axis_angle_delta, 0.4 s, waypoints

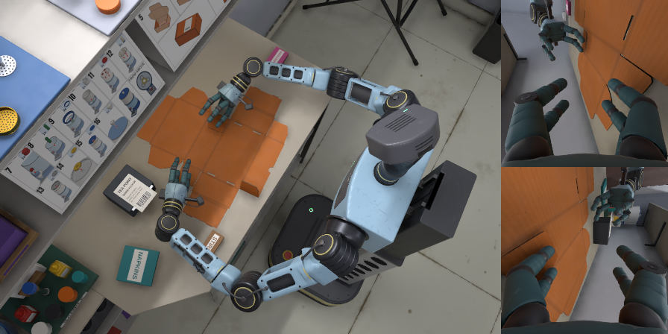R 605 -31 67, 22 91 -34, 8 33 94, 86, tips 19 -50 132, 19 53 131, -19 53 131, -19 -51 131. L 592 171 71, 33 -89 -30, -10 28 -95, 57, tips 19 41 133, 19 -32 132, -19 -32 132, -19 36 133. Base. Camera 225 529 1491, 12 -31 -94, -88 -48 5

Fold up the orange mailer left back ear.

right position: 0.1 0.0 -0.6; rotation: -0.72 -0.67 -0.17 0.4; gripper: 10.3; thumb: -0.1 -1.6 -0.4; index: 0.0 0.0 0.0; middle: 0.0 0.0 0.0; ring: 0.0 -0.9 -0.2
left position: -0.1 3.1 -1.2; rotation: -0.99 -0.13 0.01 1.2; gripper: 8.9; thumb: 0.0 1.2 -0.1; index: 0.0 -2.1 -0.1; middle: 0.0 -2.1 -0.1; ring: 0.0 1.7 -0.2
base: 0.0 0.0 0.0
